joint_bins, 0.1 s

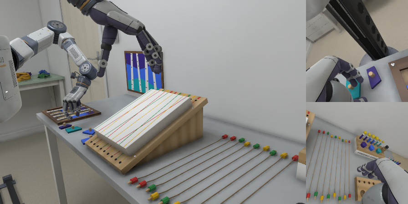R joints -2 115 19 111 102 -63 30, 489 -388 332, 0 0 -100, 100 0 0, 96, tips 15 -12 123, 21 106 124, 4 106 125, -13 107 122, -28 104 102. L joints -53 124 26 126 134 -57 -106, 293 240 56, -2 2 -100, 76 65 0, 27, tips 15 -26 124, 24 -67 126, 7 -68 126, -10 -40 66, -21 -39 59. Torso joints 617. Base. Camera 423 -898 397, 21 94 -27, 97 -24 -5

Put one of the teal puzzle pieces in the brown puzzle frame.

128 128 128 128 128 128 128 255 128 128 128 128 128 128 128 128 128 128 128 128 128 128 128 123 136 131 130 128 138 135 72 128 128 128 128 128 128 128 128 128 128 128 128 128 128 128 128 128 128 128
